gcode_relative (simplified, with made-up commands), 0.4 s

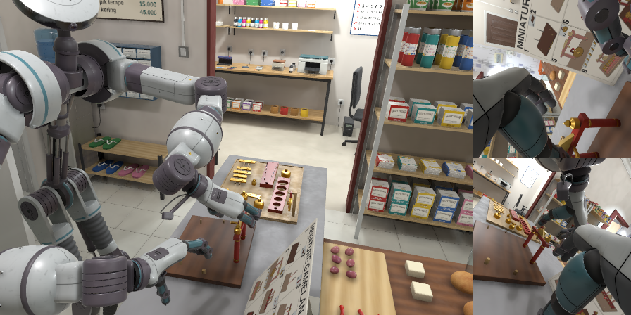R 619 -355 993, 22 43 -87, 38 79 48, 119, tips 21 -14 152, 30 130 154, 6 130 154. L 694 -146 1047, 11 66 -74, -99 10 -6, 79, tips 21 -3 154, 33 -103 155, 9 -101 155. Base. Camera 909 -969 1620, -24 88 -41, 96 28 4

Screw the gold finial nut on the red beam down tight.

T2 G91 G1 X1.0 Y0.9 Z2.8 A-6.2 B1.1 C15.0 S47.5
T2 M100 (thumb) 0.0 -13.4 0.3
T2 M100 (index) 0.0 13.9 0.0
T2 M100 (middle) 0.0 14.2 0.1
